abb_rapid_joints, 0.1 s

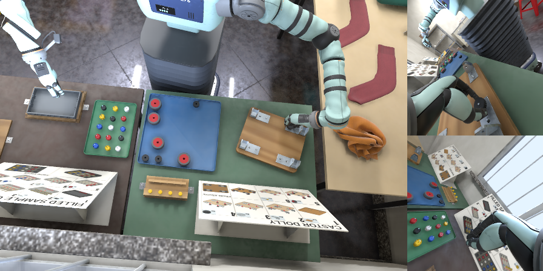R joints 48 103 -43 123 104 -35 13, 469 -298 219, 14 10 -98, 81 57 17, 0, tips 12 34 104, 18 42 105, 4 41 105. L joints -7 71 10 83 145 -108 -70, 308 518 37, 1 -1 -100, -2 100 -1, 12, tips 14 -22 105, 13 -56 105, 6 -37 55. Torso joints 209. Base. Camera 794 206 1065, -33 -2 -94, -22 97 6
T_ROB_R: MoveAbsJ [47.5,103.4,-42.7,123.5,104.4,-35.4,13.2], vmax, fine, tool0;
T_ROB_R: g_MoveTo 0.0;
T_ROB_R: Set_thumb [12.4,33.9,104.4];
T_ROB_R: Set_index [17.8,41.8,105.4];
T_ROB_R: Set_middle [3.5,41.0,104.9];
T_ROB_L: MoveAbsJ [-7.2,71.2,10.0,82.5,144.6,-108.2,-70.1], vmax, fine, tool0;
T_ROB_L: g_MoveTo 11.6;
T_ROB_L: Set_thumb [13.5,-22.1,104.6];
T_ROB_L: Set_index [12.8,-55.8,105.1];
T_ROB_L: Set_middle [5.6,-36.8,55.0];
Set_torso [209.2];
Set_base [0.0,0.0,0.0];

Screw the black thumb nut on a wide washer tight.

T_ROB_R: MoveAbsJ [47.4,103.5,-42.7,123.5,104.6,-35.3,13.0], vmax, fine, tool0;
T_ROB_R: Set_thumb [12.8,37.7,103.2];
T_ROB_R: Set_index [17.5,39.2,104.8];
T_ROB_R: Set_middle [3.6,40.4,104.6];
T_ROB_L: MoveAbsJ [3.8,73.9,-1.7,79.1,150.2,-125.4,-79.6], vmax, fine, tool0;
T_ROB_L: g_MoveTo 0.0;
T_ROB_L: Set_thumb [13.5,-24.1,104.6];
T_ROB_L: Set_index [12.8,-53.8,105.1];
T_ROB_L: Set_middle [5.7,-36.8,56.0];
